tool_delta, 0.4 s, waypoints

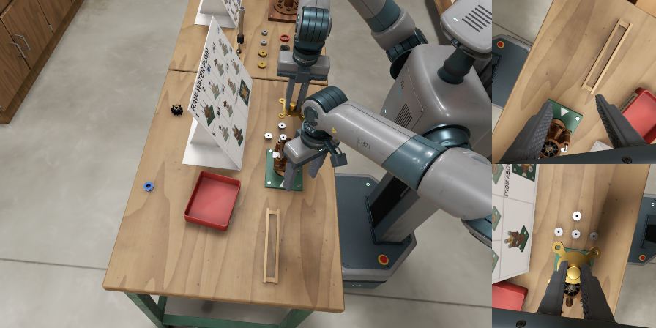R 179 729 700, -1 100 0, 100 1 -8, 21. L 182 745 458, 0 100 -1, -85 -1 -53, 69. Base. Camera 944, 5 83 55, 100 -6 0

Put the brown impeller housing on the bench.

R622494560500501500479 L382430503500499552500 B500500500
